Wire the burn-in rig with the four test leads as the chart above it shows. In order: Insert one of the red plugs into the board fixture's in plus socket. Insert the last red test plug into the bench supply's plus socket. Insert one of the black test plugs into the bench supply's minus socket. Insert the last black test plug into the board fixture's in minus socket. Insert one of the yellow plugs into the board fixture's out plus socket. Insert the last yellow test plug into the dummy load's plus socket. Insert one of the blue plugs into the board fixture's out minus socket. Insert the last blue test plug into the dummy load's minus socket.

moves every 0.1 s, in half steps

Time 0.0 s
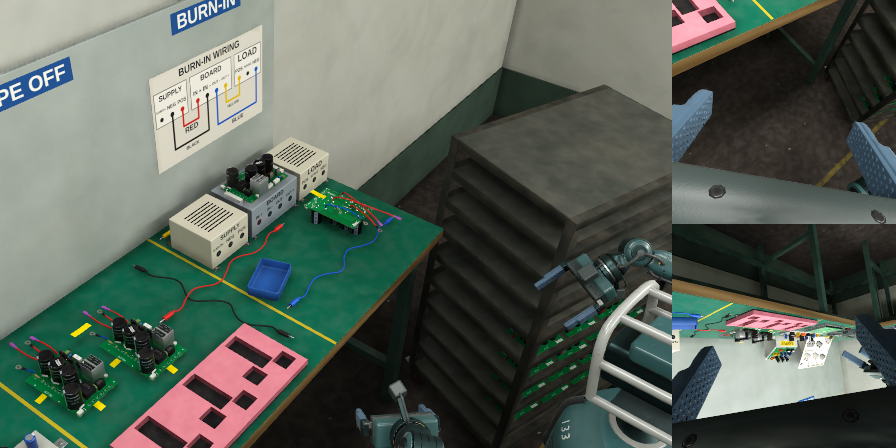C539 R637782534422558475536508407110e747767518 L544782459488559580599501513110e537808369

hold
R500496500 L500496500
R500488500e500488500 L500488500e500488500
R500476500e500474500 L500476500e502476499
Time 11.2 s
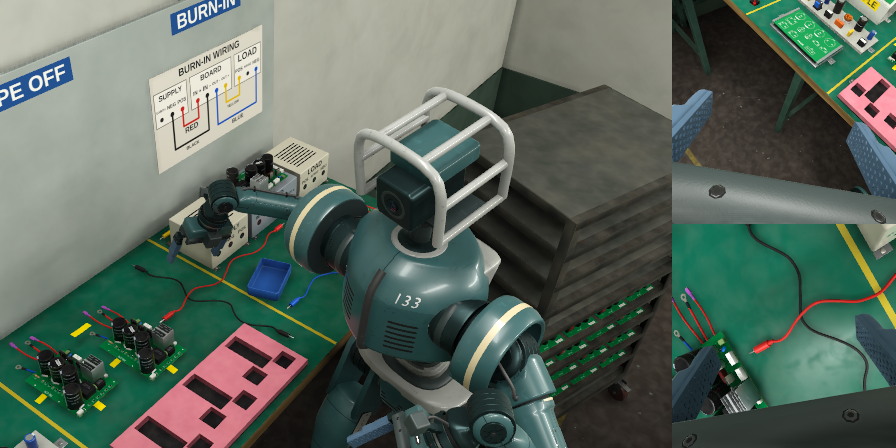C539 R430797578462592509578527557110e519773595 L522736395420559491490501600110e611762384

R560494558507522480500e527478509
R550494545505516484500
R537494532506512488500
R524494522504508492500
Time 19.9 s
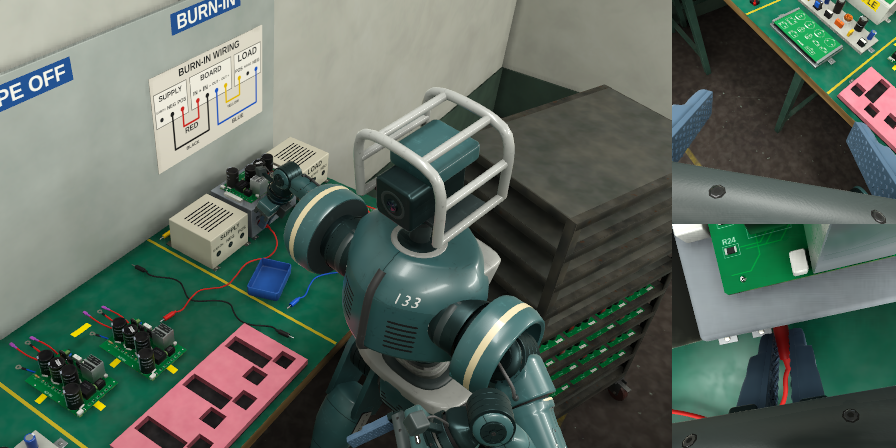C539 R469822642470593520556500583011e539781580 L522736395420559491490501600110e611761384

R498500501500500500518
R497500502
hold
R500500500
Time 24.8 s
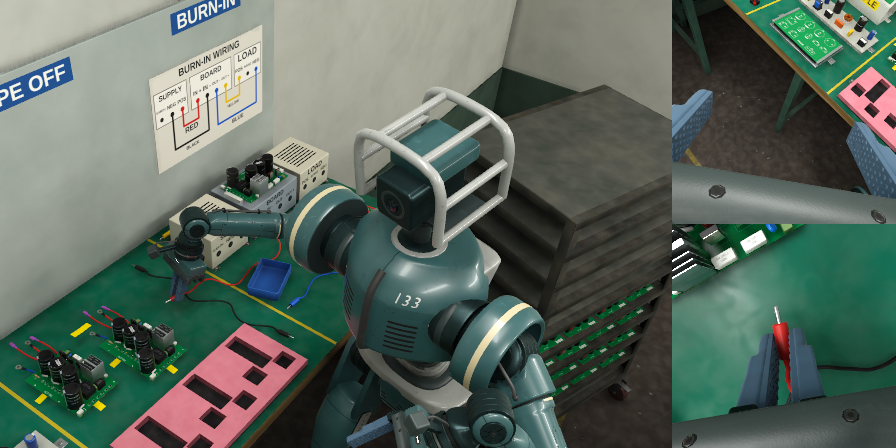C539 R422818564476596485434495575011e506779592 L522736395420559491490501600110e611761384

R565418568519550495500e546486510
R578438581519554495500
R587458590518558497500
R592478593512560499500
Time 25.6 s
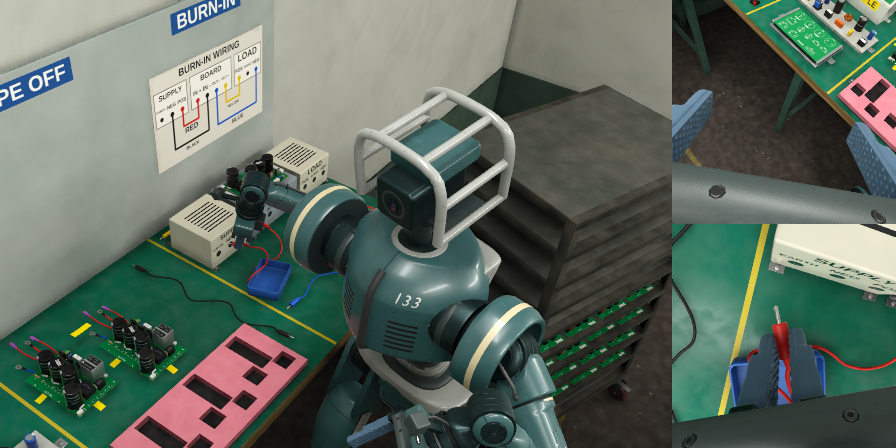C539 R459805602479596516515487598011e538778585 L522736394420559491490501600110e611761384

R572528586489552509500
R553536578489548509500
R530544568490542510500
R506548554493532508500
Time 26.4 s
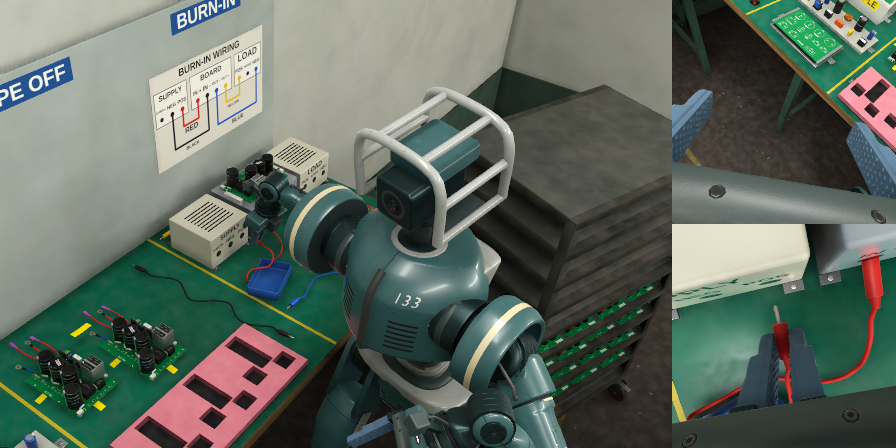C539 R465821623477596516557500582011e541784576 L522736395420559492490501600110e611761384

hold
hold
hold
R491502505502500506500
R485504509505500509500
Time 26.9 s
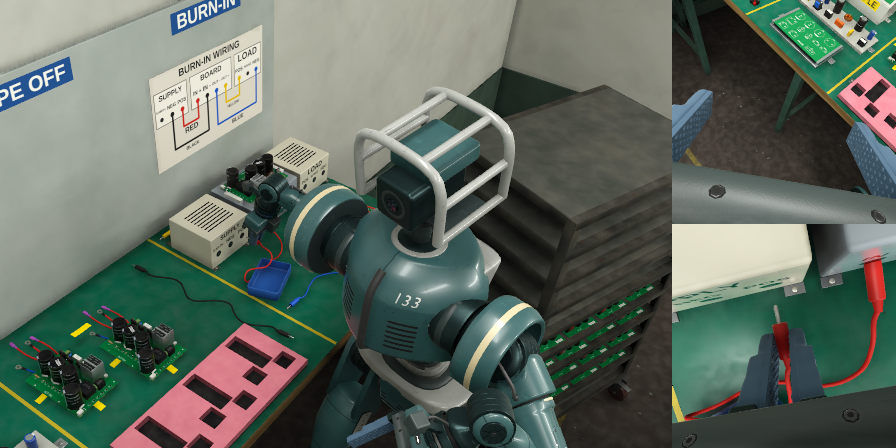C539 R464821623475595517557500582011e540784576 L522736395420559491490501600110e611761384

R483504511503500508500
R481502512
R478500514
R475500517
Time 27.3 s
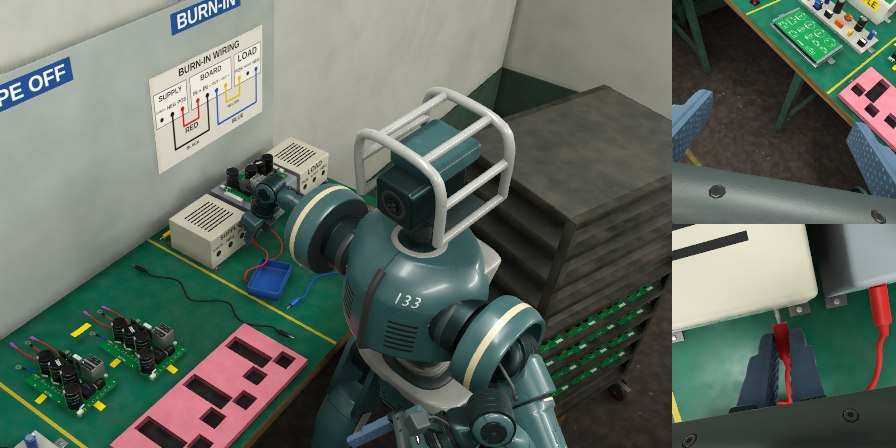C539 R460822626473594518557501582011e537785577 L522736394420559492490501600110e611761384

R473500518
R471500518
R472500519
R480500513
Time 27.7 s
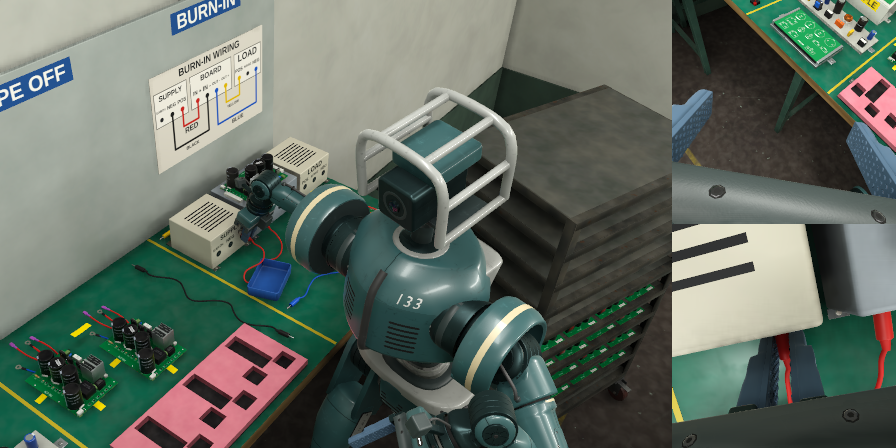C539 R458822627474595516557501582011e534784580 L522737394420559492490501600110e611761384

R489500506
R500500500
R502500499
hold
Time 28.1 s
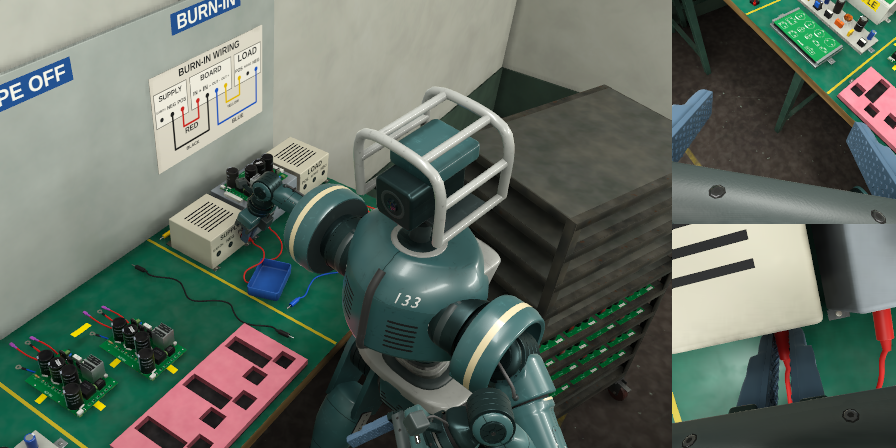C539 R458822627473594518557501582011e536785578 L522736395420559491490501600110e611761384

hold
hold
R502498499501498502500
R503498498
hold
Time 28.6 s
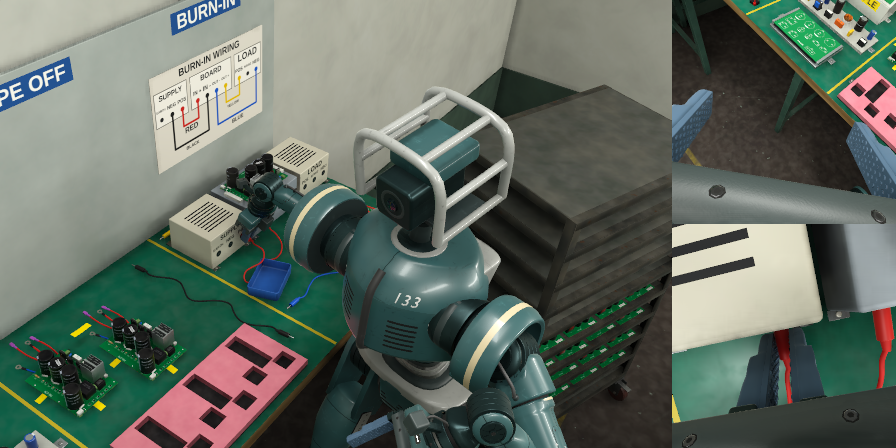C539 R458822627472594518556501583011e536785578 L521736395420559491490501600110e611761384

hold
R502498499
R500498500500500500518
hold
hold
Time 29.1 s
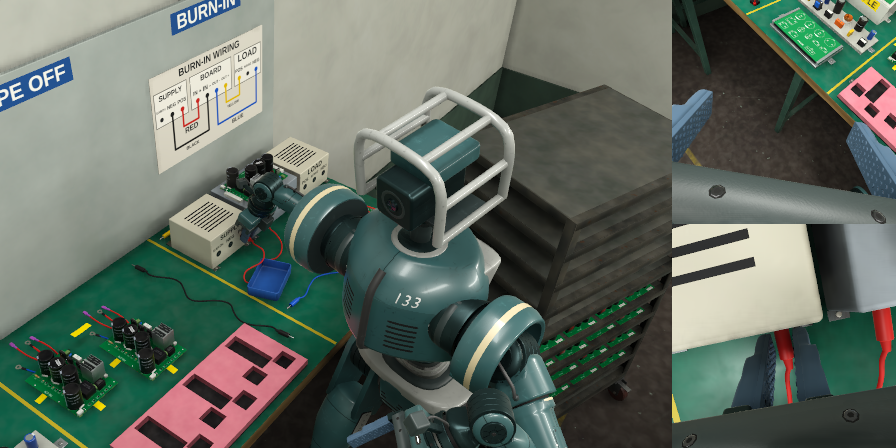C539 R458822627472594518556501583020e536785578 L522736394420559491490501600110e611761384

hold
R502498499
R507484492
R509470478502500499500
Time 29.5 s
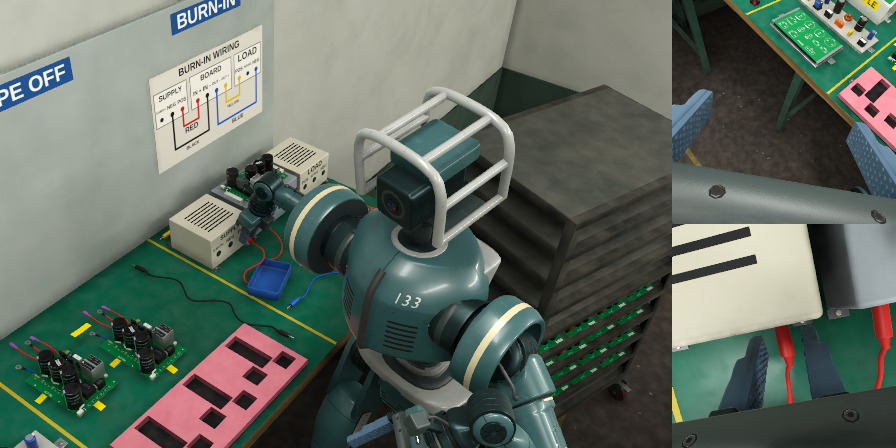C539 R459820626472594519556501583029e537784578 L522736395420559491490501600110e611761384

R493464445500498497500
R470468409500496497503e489516489
R449478388
R436488385500498500504
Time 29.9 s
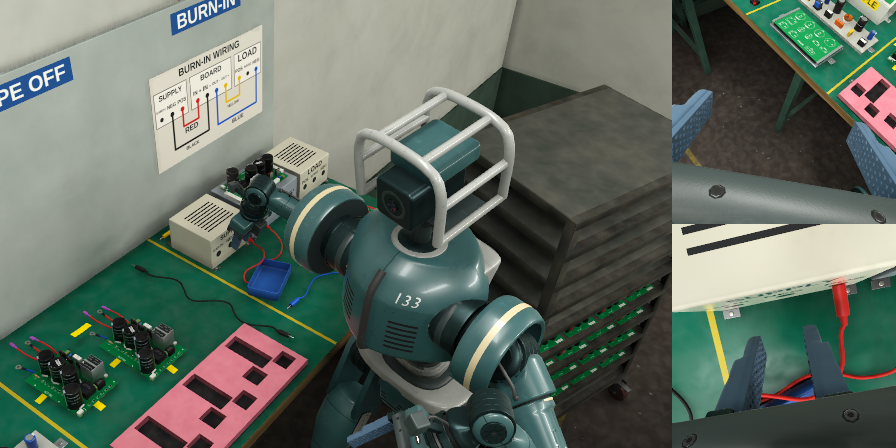C539 R455814613473594519555499584032e535787576 L522736395420559491490501600110e611761384

R428496387498496501500
R420500393
R404502405498496501500
R392502429498494501504
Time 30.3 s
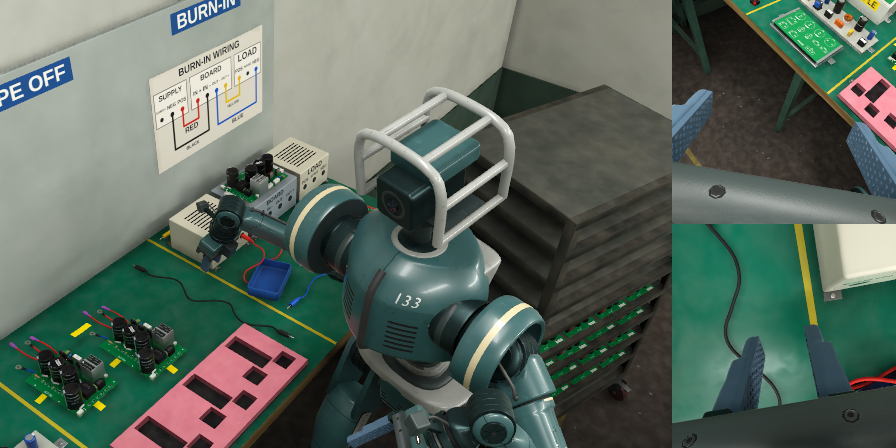C539 R436813587472594518553500585034e520793575 L522736394420559491490501600110e611761384

R380500472498494501500
R377500514501496502500
R384502546501496502500
R394506562501496502500
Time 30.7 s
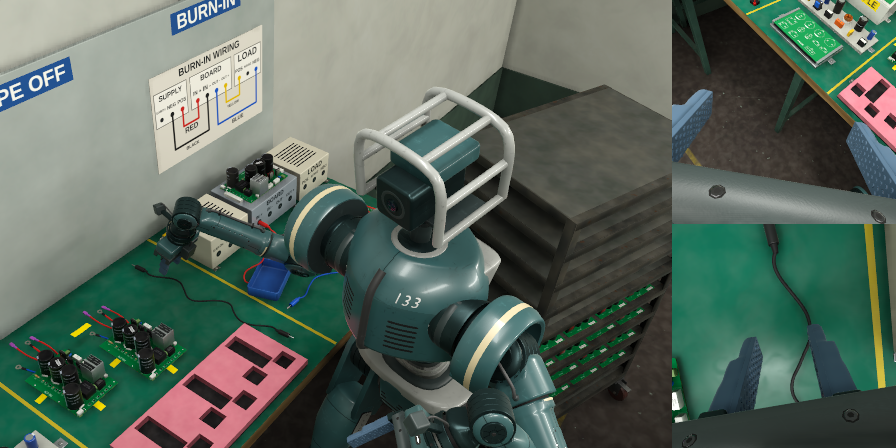C539 R411813587471594518550499587038e496791578 L522736394420559491490501600110e611761384

R409516562500496503500
R426526555501496504500
R452534537
R473536521
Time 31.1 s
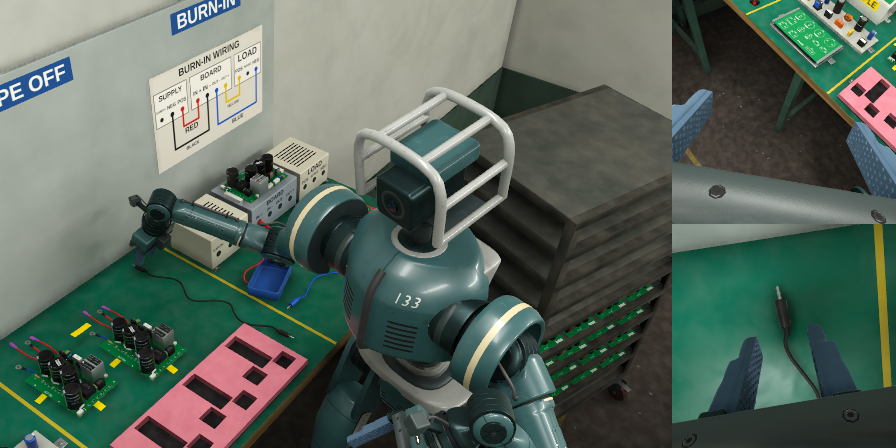C539 R395818598469594517548500588038e484787580 L522736395420559492490501600110e611761384

R490526510
hold
hold
hold
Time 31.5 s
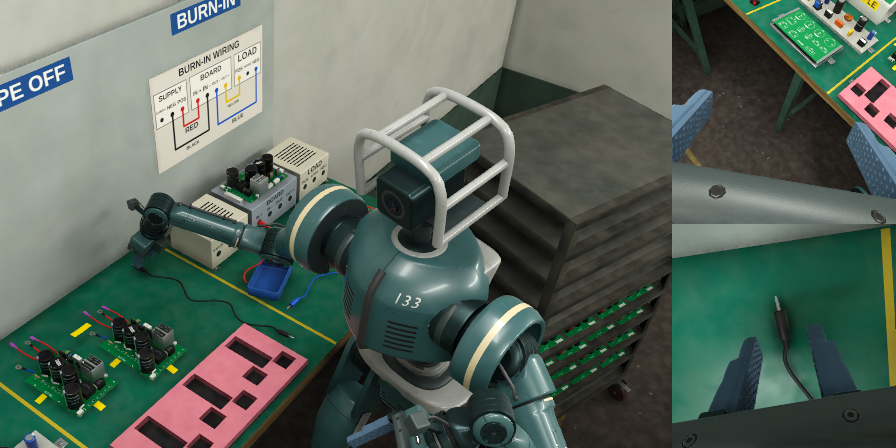C539 R394821599469593517548500588038e484787580 L522736395420559491490501600110e611761384

R500500500
hold
R498500501
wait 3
R496506501500500500497
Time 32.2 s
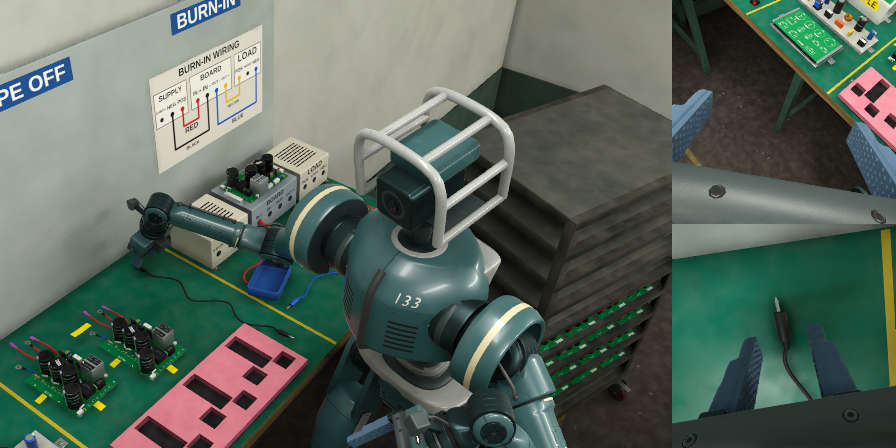C539 R393821599468593517548500588038e483787580 L522736395420559491490501600110e611761384

R493514500500500500489
R491526502
R490534503500500500497
R494534502
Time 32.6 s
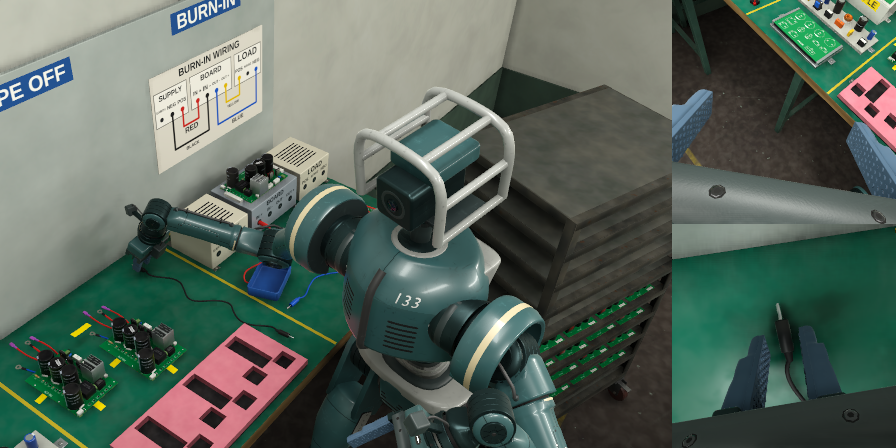C539 R392826599469593517548500588026e482787579 L522736394420559491490501600110e611761384

R498528501
R500516500
R500506500500500500475
hold
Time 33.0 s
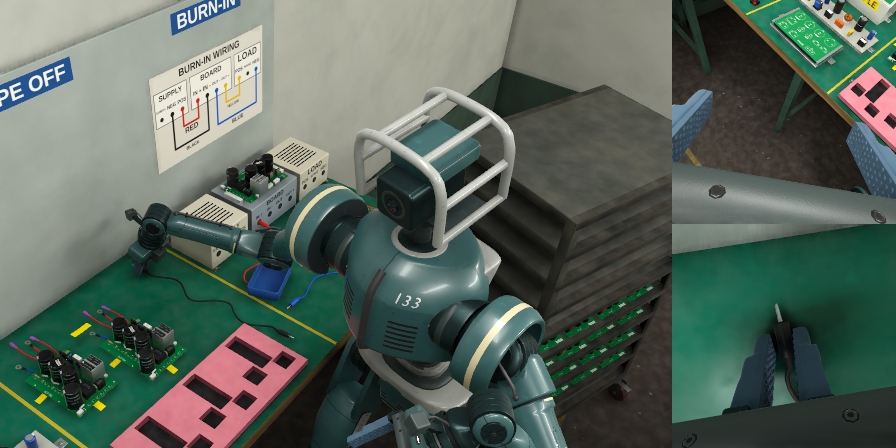C539 R391830599468593517548500588012e482788578 L522736394420559491490501600110e611761384

hold
hold
R500498500
R500482500
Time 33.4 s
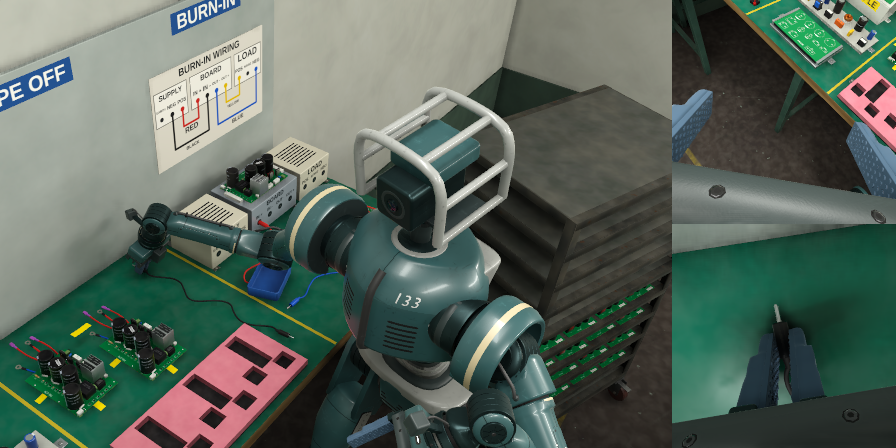C539 R392830600469593517548500588011e482788578 L522736395420559491490501600110e611761384

R498460501
R498426501501500502500
R496396501502502503500
R496378501504502505500
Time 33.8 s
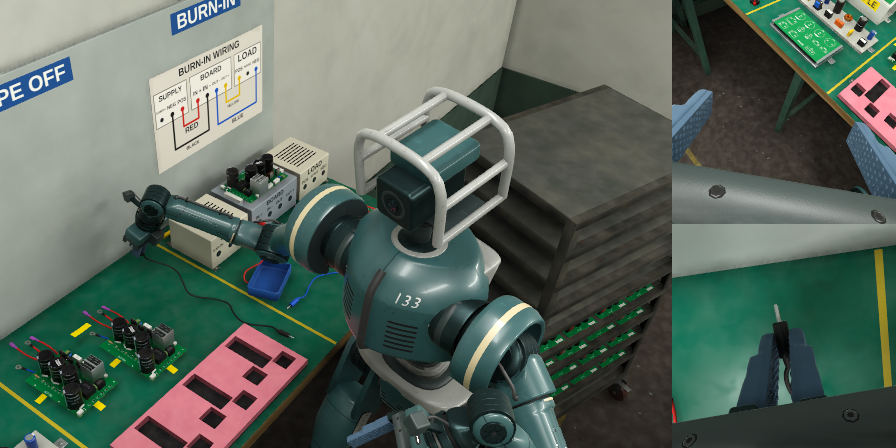C539 R391812600467593519549500587011e481785580 L522736395420559491490501600110e611761384

R495368504505502506500e475464527
R494370505506502508500e474460525
R495366504506502511500e469458522
R506368505506504511500
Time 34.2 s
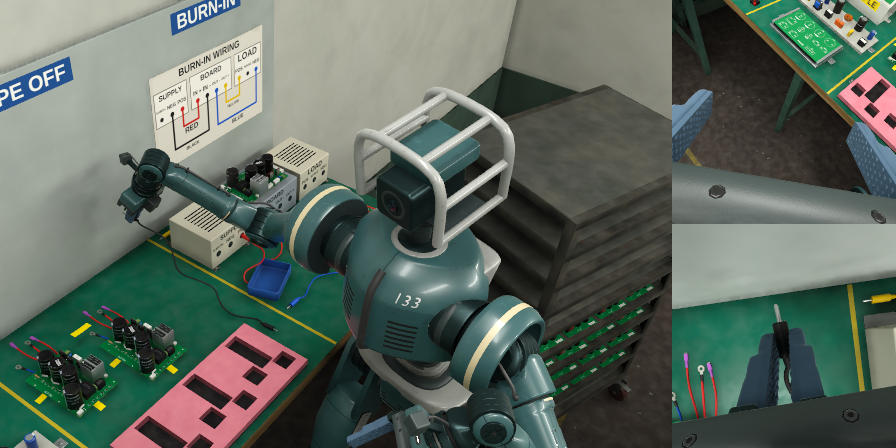C539 R390784601461589523550500587011e475777585 L522736395420559491490501600110e611761384

R528380506506504508500
R565428506504504502500e518492517
R602480505502502496500e569506530
R620528506501502492500e613510542
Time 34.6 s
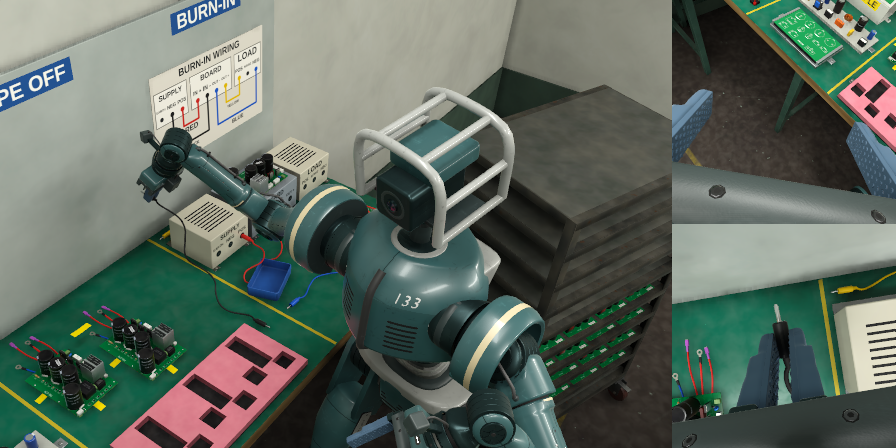C539 R406771602461588526552498586011e479774590 L522736394420559491490501600110e611761384

R622554507499504488500e634500543
R619568510495504486500e642496530
R617572514493504488500e636510503
R615574515493504490500e624526478
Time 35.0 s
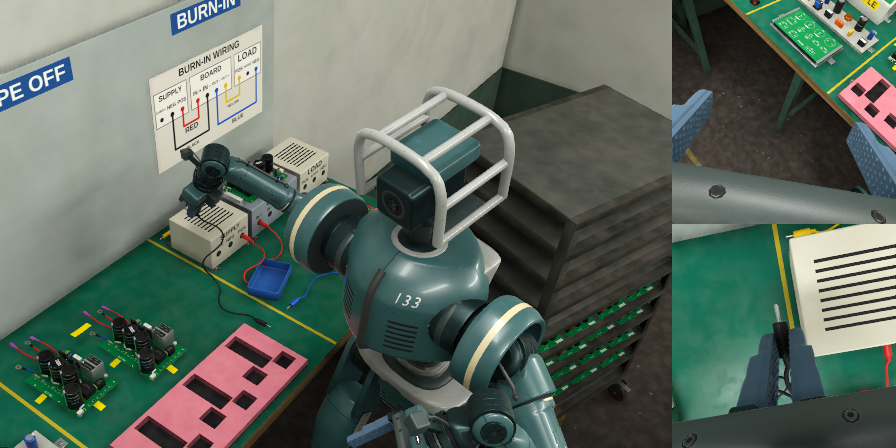C539 R431785604469592525554496584011e507775595 L522736395420559491490501600110e611761384

R614578513493502490500
R611578513493502490500
R605578512494502492500
R595582512494504495500
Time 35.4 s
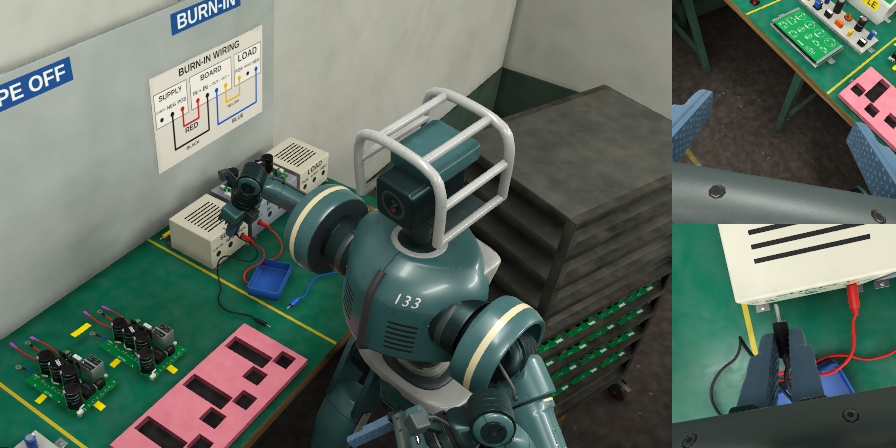C539 R454802606474594521555497584011e532781585 L522736395420559491490501600110e611761384

R581586513e577524423
R540580519496502501500e537524443
R501566524e500516477
R478548524e480510500
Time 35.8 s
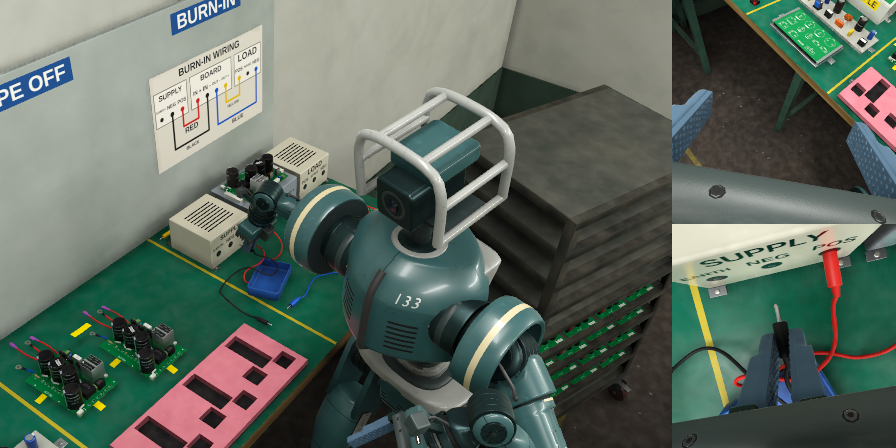C539 R460818611474595518556499583011e542785573 L522736394420559491490501600110e611761384

R475528520500502500500
R483514511
hold
hold
hold
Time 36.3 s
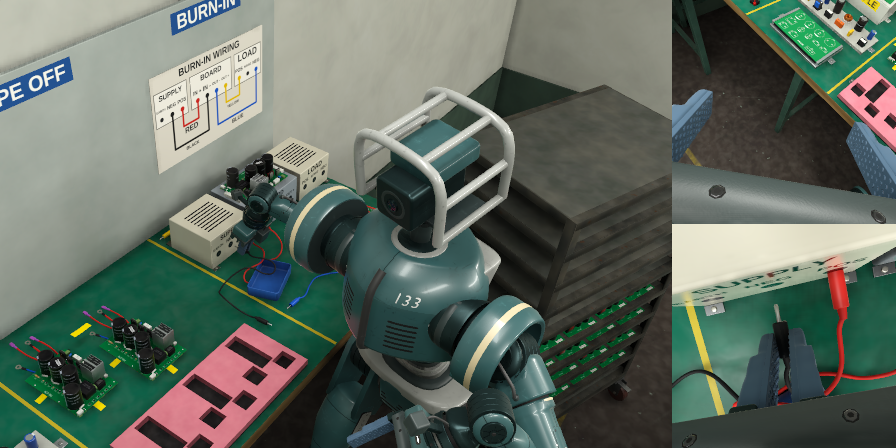C539 R458820613475595518557499582011e539786574 L522736395420559491490501600110e611761384

hold
R496502505502498506500
R490506510506498511500
R486506511505500509500
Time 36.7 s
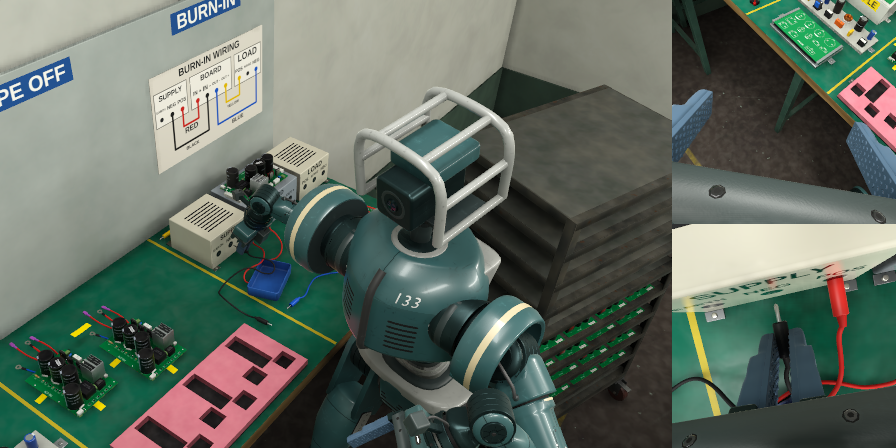C539 R456821614470593520556500583011e539787573 L522736395420559491490501600110e611761384

R481502512
R475500514
R475500517
R473498518501500502500
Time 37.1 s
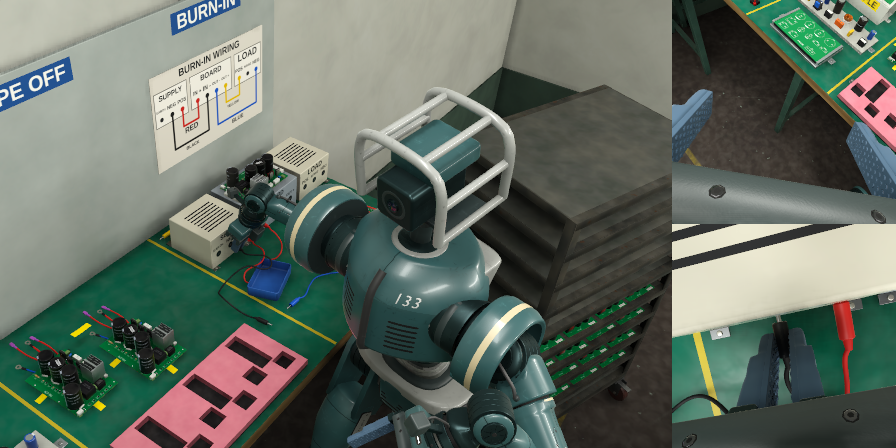C539 R453821616470593520556500583011e536787575 L522736394420559492490501600110e611761384

R472498519
R472500519
R481498515
R492500506
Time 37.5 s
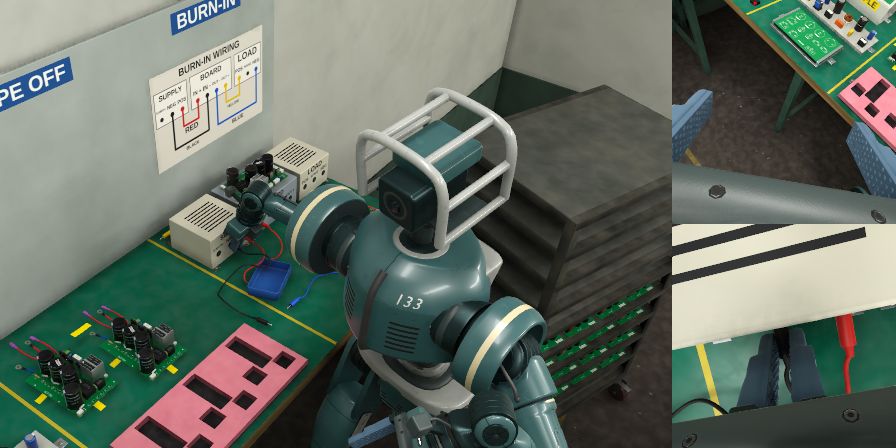C539 R452821617471594518556501583011e534787577 L522737394420559492490501600110e611761384

R503500500
R504498499
hold
hold
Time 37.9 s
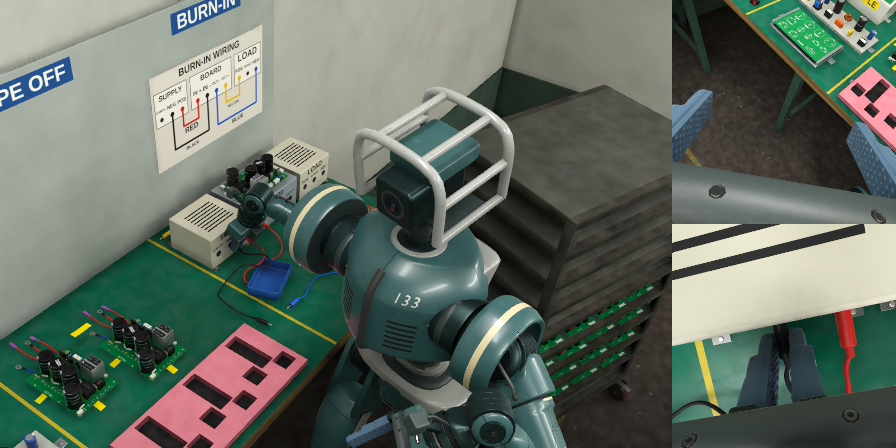C539 R452822617469593520556501583011e535787576 L521736395420559491490501600110e611761384

hold
hold
hold
hold
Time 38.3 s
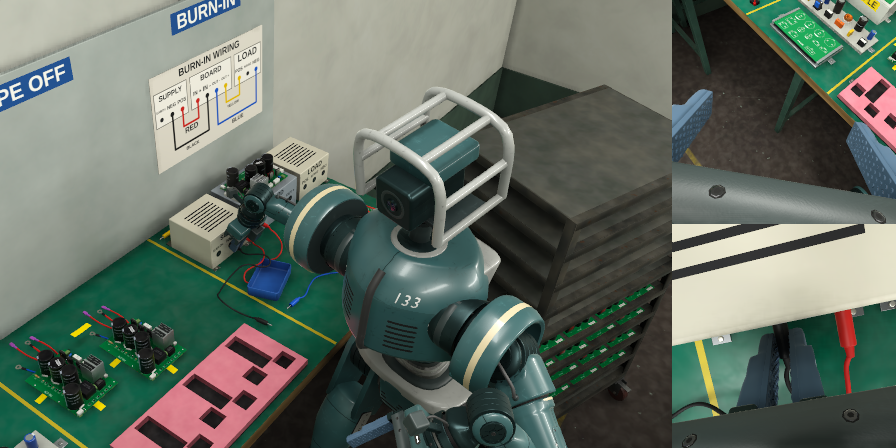C539 R452822617469593520556501583011e535787575 L521736395420559491490501600110e611761384

hold
hold
hold
hold
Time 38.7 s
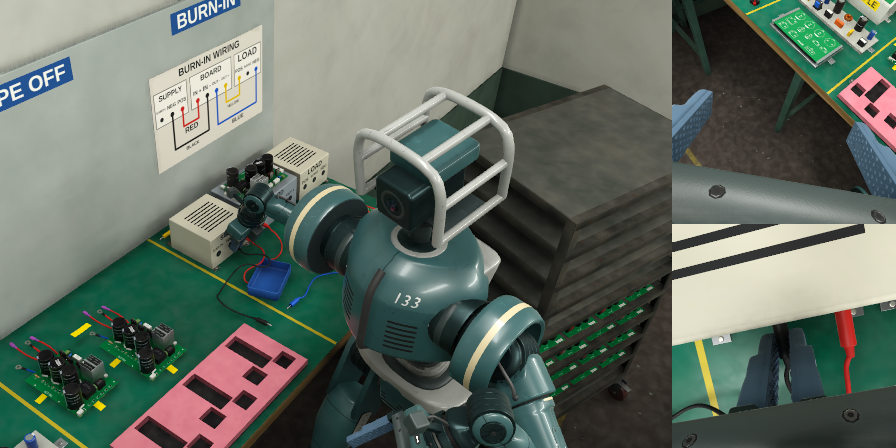C539 R452822617469593520556501583011e535787575 L521736395420559491490501600110e611761384

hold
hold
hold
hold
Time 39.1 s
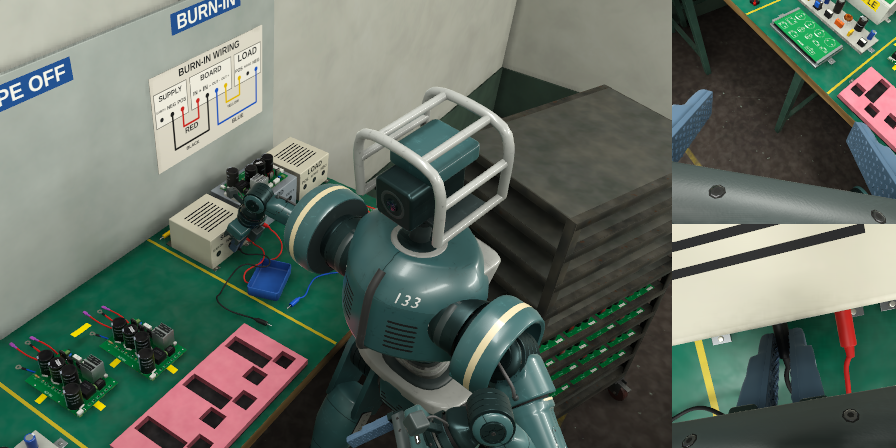C539 R452822617469593520556501583011e535787575 L521736395420559491490501600110e611761384

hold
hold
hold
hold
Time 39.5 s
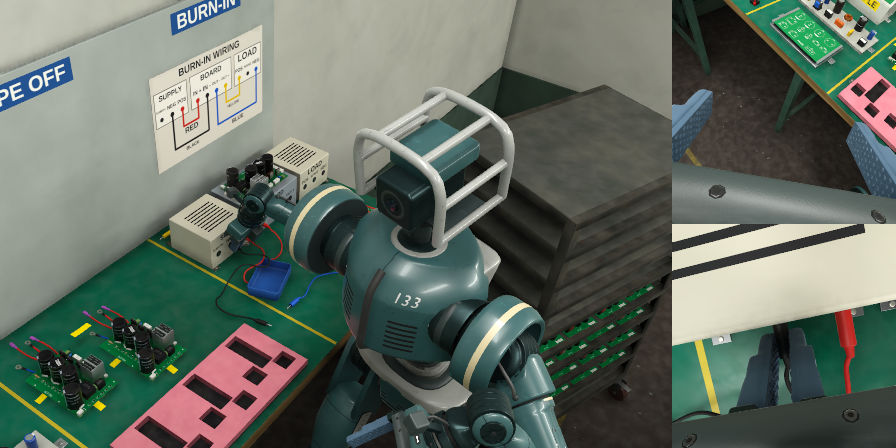C539 R452822617469593520556501583011e535787575 L521736395420559491490501600110e611761384

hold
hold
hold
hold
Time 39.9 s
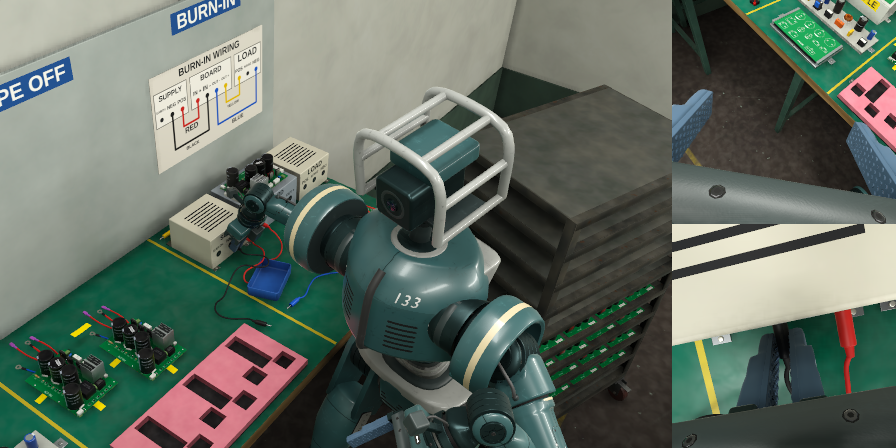C539 R452822617469593520556501583011e535787575 L521736395420559491490501600110e611761384

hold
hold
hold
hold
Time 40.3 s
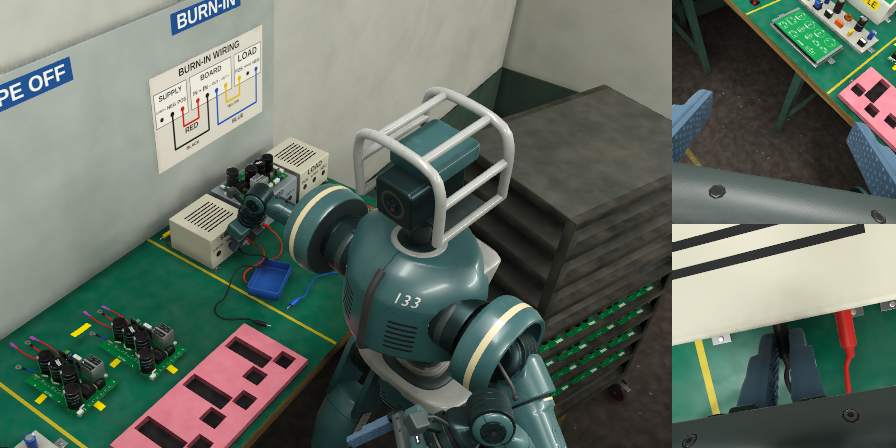C539 R452822617469593520556501583011e535787575 L521736395420559491490501600110e611761384

R503498500
R500498500500500500518
hold
hold
hold
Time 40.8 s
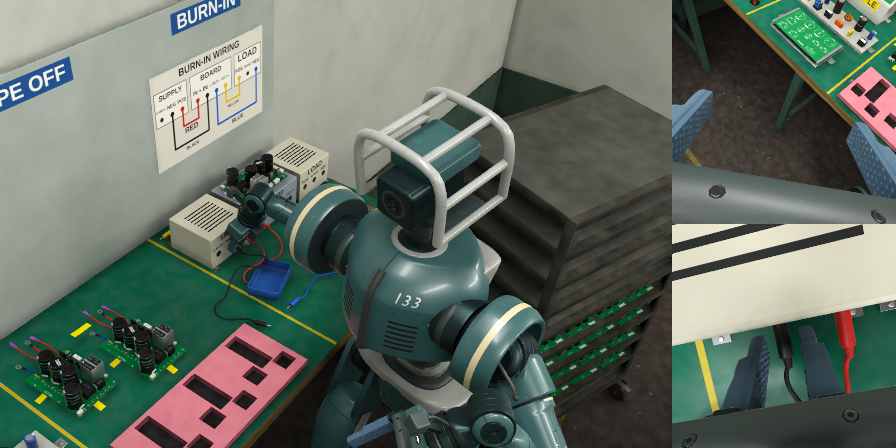C539 R452821617469593520556501583029e535787576 L522736395420559491490501600110e611761384

R500498500502498499500
R504490499504490495500
R510480493505478491500
R517468482509458483500
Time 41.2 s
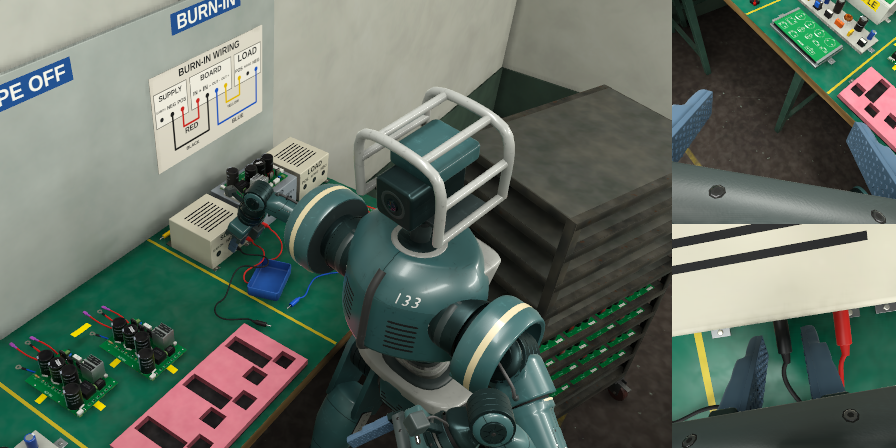C539 R453819616471593520549497587029e536785578 L522736395420559491490501600110e611761384

R520460474514440476505
R520464464516426472500e512466529
R519474455515420471505e504474522
R514484446511418471500e498486514
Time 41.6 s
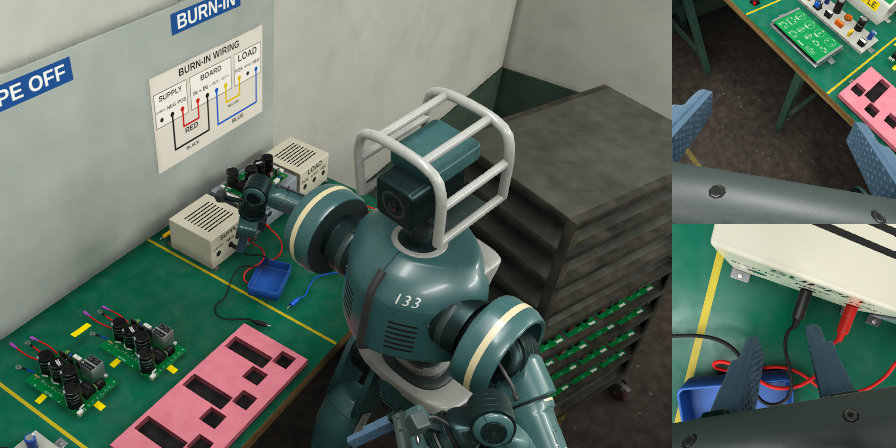C539 R456813610478596518506483598036e539777584 L522736395420559491490501600110e611762384

R510490444508416474500e499484516
R508496441506414475500e497476522
R508500441504416476504e496474524
R508502441503416478500e491474525
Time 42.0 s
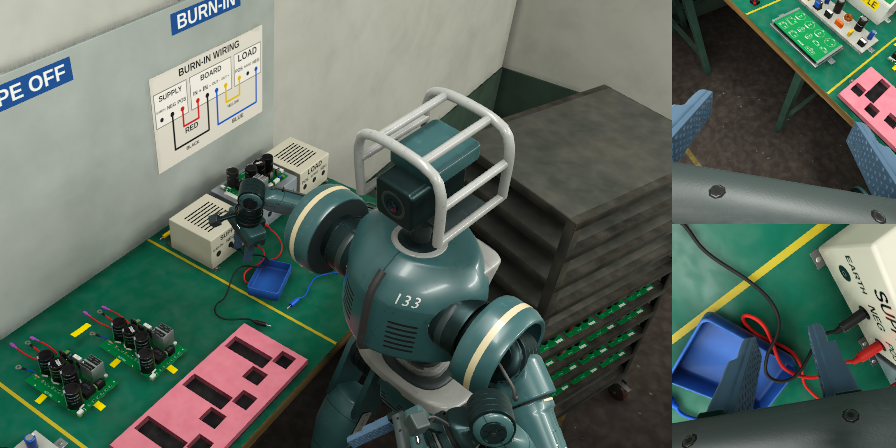C539 R459811597488598513438482577040e539773588 L522736394420559491490501600110e611761384

R508502441499416478500e486482521
R509502443496418478500e480482523
R507500444493418480505e476476528
R507500444490418480500e472470532
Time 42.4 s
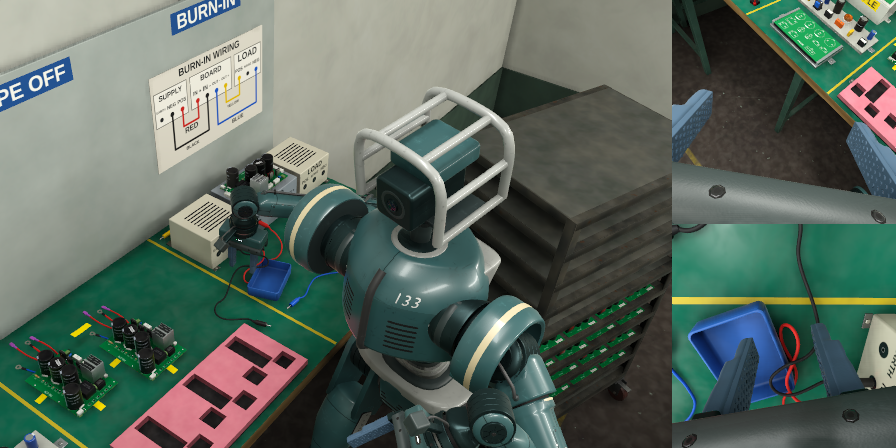C539 R460811584497600506404496526045e535768593 L522736395420559491490501600110e611761384

R509500443485420481500e467484523
R509500443484420482500e465492517
R508502445481422485503e463492518
R510504447479424486500e462486519
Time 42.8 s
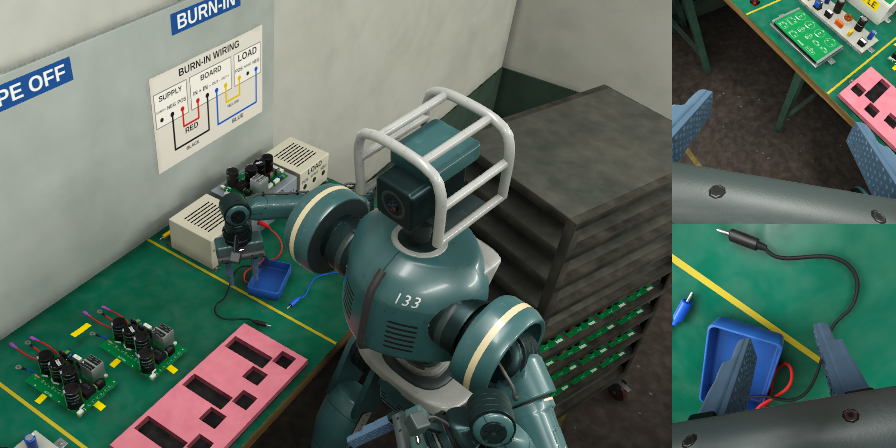C539 R462811574508600498404507474048e528765598 L522736394420559491490501600110e611761384

R511506449477426487500e465488517
R511510451474428490500
R513518457474434492500
R514522472481450495500
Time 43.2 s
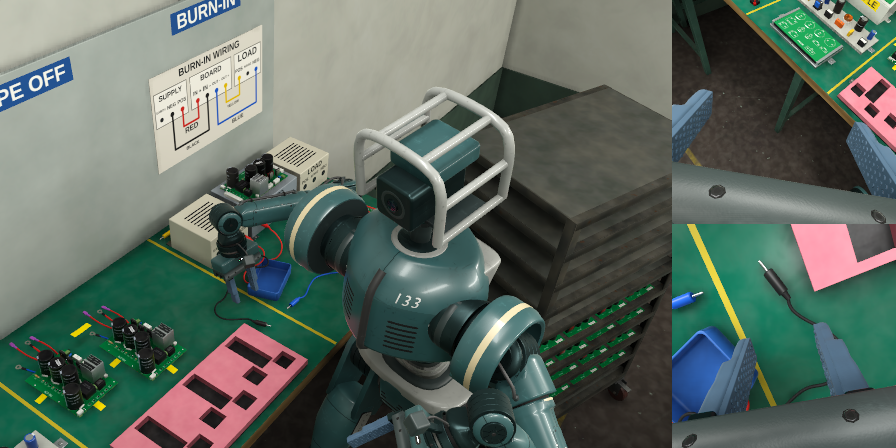C539 R465813562522597487436504423048e521763601 L522736394420559491490501600110e611761384

R512522486488466497500
R505514494
R502506499497496500500
hold
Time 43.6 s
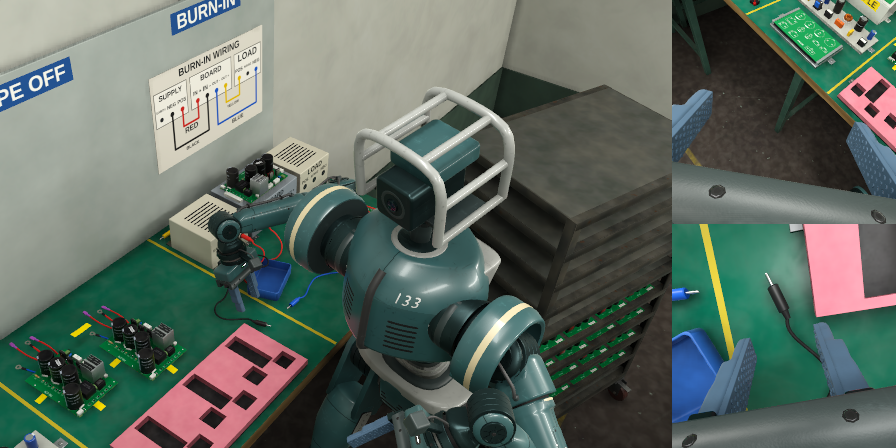C539 R466816560525596485449500414048e520763601 L522736395420559491490501600110e611761384

R500500500
R502502499500500500497
R505506496500494500500e504510495
R512514493500488500489e508516491
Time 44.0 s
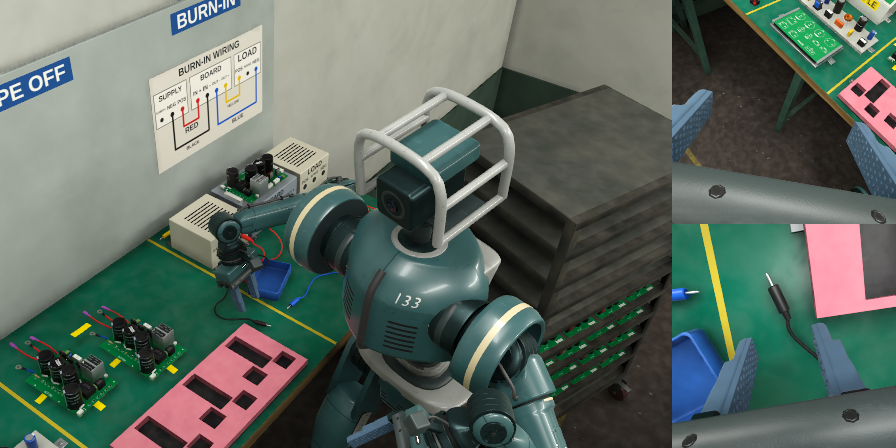C539 R467817560525596485450500413045e520764601 L522736395420559491490501600110e611761384

R523526487500480500500e510510493
R531538484500474500491
R529542485500474500500
R521540489500480500500e508514491
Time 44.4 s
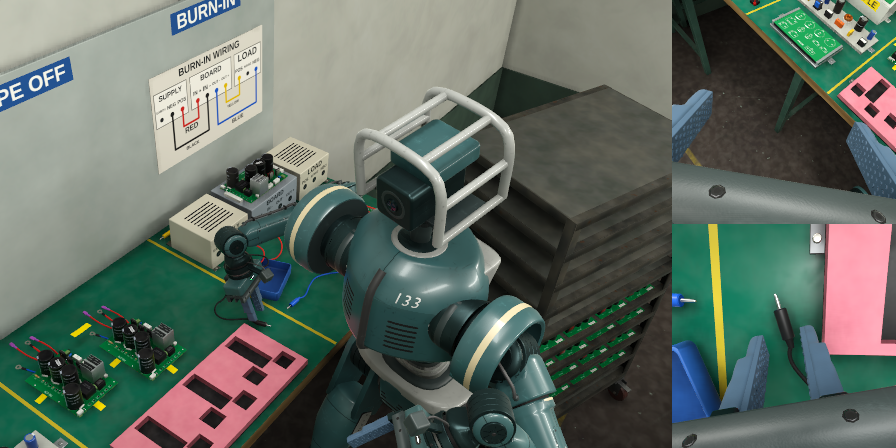C539 R472824557528596490465500406027e522765600 L522736394420559491490501600110e611761384

R512534493500488500500e509520488
R505526496
R500516500
R500506500500500500473
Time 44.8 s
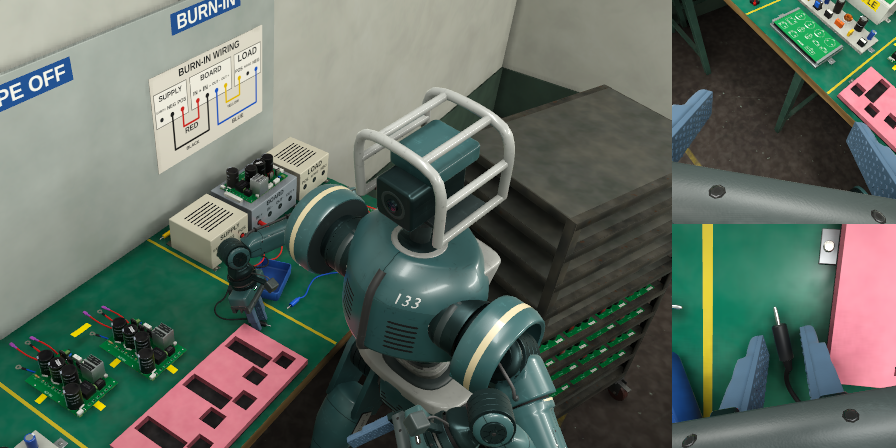C539 R474830556528596491470500405027e523768598 L522736395420559492490501600110e611761384

hold
hold
hold
R501502504
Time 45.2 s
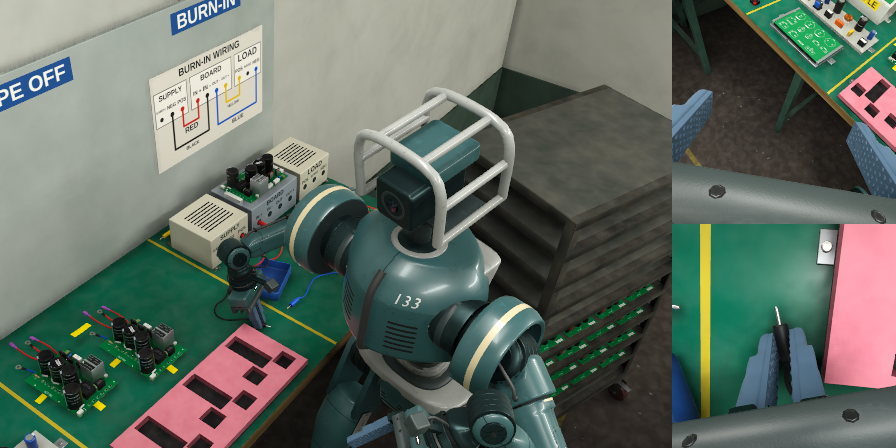C539 R473830555528596491470500404011e523768598 L522736394420559491490501600110e611761384

hold
R500500503
R500494503505504504500
R497484502509510508500
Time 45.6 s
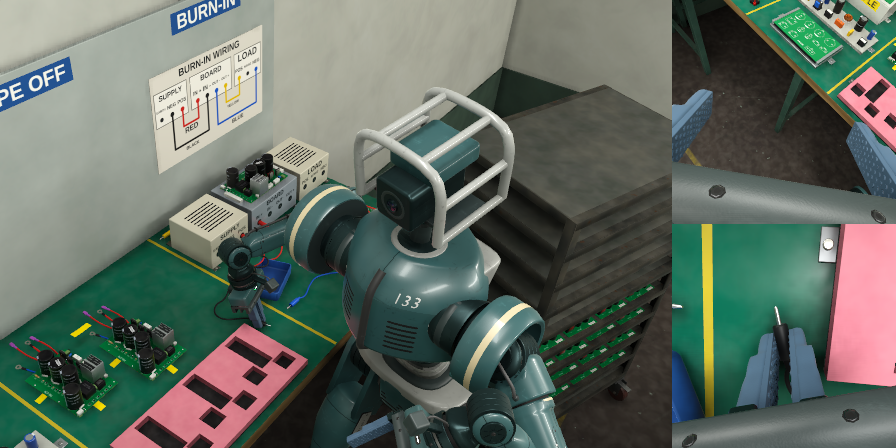C539 R473829556526596493468502405011e523767598 L522736395420559491490501600110e611761384

R494468505513518517500
R489454509520526525500e542508483
R474442525522538529500e544524471
R459436542519550528500e529524475
